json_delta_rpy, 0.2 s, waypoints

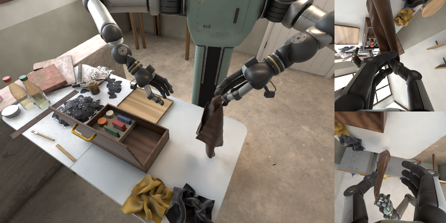R 460 -188 223, 22 73 -65, -97 11 -21, 54, tips 0 -37 145, 23 35 147, 0 35 146, -23 34 147. L 546 30 339, 33 -74 -58, 94 16 31, 0, tips 0 6 145, 23 5 144, 0 -11 149, -23 1 145. Base. Camera 978 -32 729, -65 -18 -74, -22 97 -4

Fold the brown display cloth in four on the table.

{"right": {"position": {"x": -3.5, "y": 3.6, "z": -8.4}, "rotation": {"roll": 4.3, "pitch": 0.3, "yaw": -4.7}, "grip": 0.42, "thumb": {"thumb_x": 0.0, "thumb_y": 0.7, "thumb_z": 0.0}, "index": {"index_x": 0.0, "index_y": -0.5, "index_z": 0.2}, "middle": {"middle_x": 0.0, "middle_y": 0.3, "middle_z": 0.0}, "ring": {"ring_x": 0.0, "ring_y": -0.4, "ring_z": -0.2}}, "left": {"position": {"x": 0.8, "y": 0.6, "z": 11.8}, "rotation": {"roll": 4.4, "pitch": -1.3, "yaw": -5.6}, "thumb": {"thumb_x": 0.0, "thumb_y": -10.0, "thumb_z": -4.7}, "index": {"index_x": 0.0, "index_y": 0.3, "index_z": -0.2}, "middle": {"middle_x": 0.0, "middle_y": 12.3, "middle_z": -4.7}, "ring": {"ring_x": 0.0, "ring_y": 0.3, "ring_z": -0.2}}}
